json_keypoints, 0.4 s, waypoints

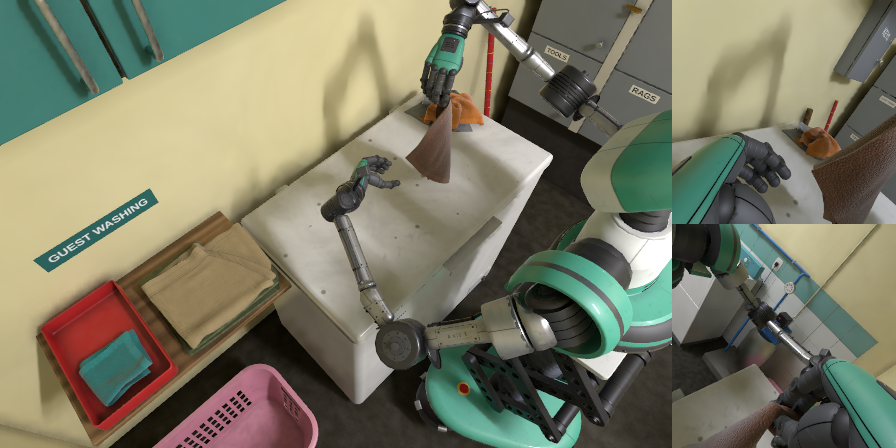R 522 -39 1216, -10 21 -97, -40 89 23, 0, tips 15 50 120, 21 59 126, 3 57 125, -13 50 122, -28 52 110. L 539 108 1047, -36 -81 -46, -91 42 -3, 48, tips 15 -15 124, 21 -78 126, 4 -79 125, -12 -79 122, -28 -81 109. Base. Camera 69 690 1906, 44 -36 -83, -68 -73 -4
{"right": {"points": [533.9, -64.1, 1332.7, 525.5, -47.8, 1213.6, 517.5, -30.0, 1218.3], "thumb": [14.8, 50.1, 120.1], "index": [21.4, 58.6, 126.3], "middle": [2.6, 56.7, 125.0], "ring": [-12.7, 50.4, 121.7], "little": [-28.0, 52.4, 109.6]}, "left": {"points": [582.1, 205.8, 1101.9, 508.2, 122.4, 1045.8, 570.2, 94.0, 1047.9], "thumb": [15.2, -15.3, 124.3], "index": [20.8, -78.3, 125.5], "middle": [4.2, -78.6, 125.3], "ring": [-12.0, -78.9, 121.7], "little": [-27.6, -80.8, 109.0]}, "base": [0.0, 0.0, 0.000]}

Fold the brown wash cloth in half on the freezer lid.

{"right": {"points": [529.9, -61.9, 1332.0, 518.7, -47.1, 1213.0, 507.7, -31.1, 1217.7], "thumb": [21.1, 79.1, 101.2], "index": [19.3, 31.6, 113.6], "middle": [4.4, 46.0, 119.1], "little": [-27.9, 52.3, 109.6]}, "left": {"points": [590.2, 184.6, 1118.9, 505.0, 112.8, 1062.9, 561.2, 76.1, 1064.9], "thumb": [15.2, -15.5, 124.3], "index": [20.8, -78.1, 125.5], "middle": [4.2, -78.5, 125.3], "ring": [-12.0, -78.6, 121.7], "little": [-27.6, -80.6, 109.0]}, "base": [0.0, 0.2, 0.000]}
